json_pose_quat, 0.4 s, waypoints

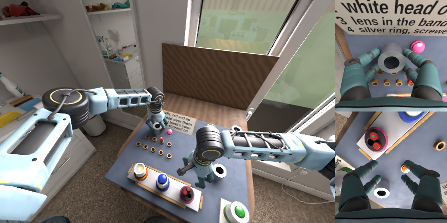R 318 -78 92, -1 0 -100, 82 58 -1, 54, tips 19 -35 131, 19 34 131, -19 32 131, -19 -31 131. L 557 125 56, 0 0 -100, -25 -97 0, 47, tips 19 31 131, 19 -32 131, -19 -31 131, -19 31 131. Base. Camera 135 11 596, 71 9 -69, 13 -99 0
{"right": {"position": [0.318, -0.078, 0.092], "rotation": [0.003, -0.459, -0.889, 0.001], "gripper": 0.054, "thumb": [0.019, -0.035, 0.131], "index": [0.019, 0.034, 0.131], "middle": [-0.019, 0.032, 0.131], "ring": [-0.019, -0.031, 0.131]}, "left": {"position": [0.557, 0.125, 0.056], "rotation": [0.000, -0.992, 0.124, 0.001], "gripper": 0.047, "thumb": [0.019, 0.031, 0.131], "index": [0.019, -0.032, 0.131], "middle": [-0.019, -0.031, 0.131], "ring": [-0.019, 0.031, 0.131]}, "base": [0.000, 0.000, 0.000]}

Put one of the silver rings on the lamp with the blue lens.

{"right": {"position": [0.455, -0.131, 0.082], "rotation": [0.000, -0.459, -0.888, 0.000], "gripper": 0.057, "thumb": [0.019, -0.037, 0.130], "index": [0.019, 0.037, 0.131], "middle": [-0.019, 0.037, 0.131], "ring": [-0.019, -0.036, 0.131]}, "left": {"position": [0.556, 0.125, 0.064], "rotation": [0.000, -0.996, 0.089, 0.002], "gripper": 0.028, "thumb": [0.019, 0.026, 0.131], "index": [0.019, -0.025, 0.130], "middle": [-0.019, -0.025, 0.130], "ring": [-0.019, 0.025, 0.130]}}
